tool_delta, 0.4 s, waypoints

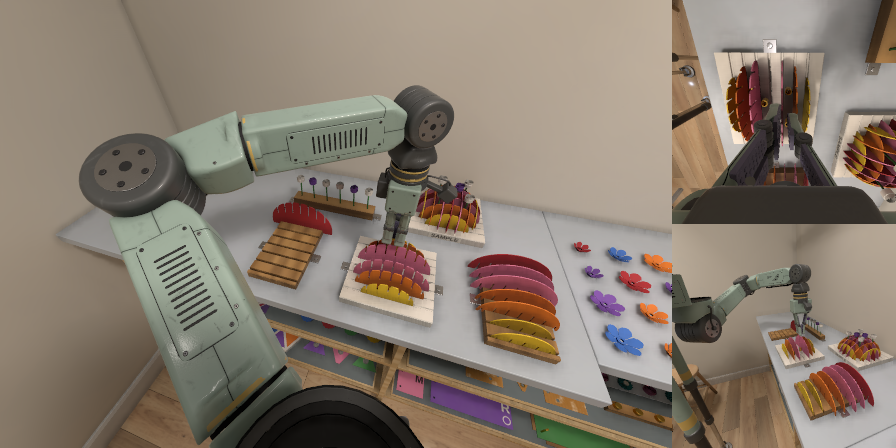R 122 398 378, 0 100 0, 30 0 95, 8. Base. Camera 515, 0 70 72, 100 0 0

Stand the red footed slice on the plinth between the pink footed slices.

R659539489500500500506 B500500500
